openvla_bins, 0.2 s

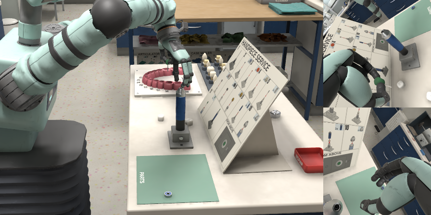R 54 -76 1234, 0 91 41, 45 37 -81, 36, tips 13 15 105, 20 64 105, 5 64 105. L 23 -141 1425, 1 92 40, -61 -31 73, 3, tips 15 -27 90, 15 -48 92, 5 -37 55. Base. Camera 642, 0 -91 -40

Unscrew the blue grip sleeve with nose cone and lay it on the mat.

129 124 148 128 195 158 115 128 128 128 128 128 128 128 128 128 119 122 151 128 151 140 0 128 128 128 128 128 128 128 128 128 128 128 128
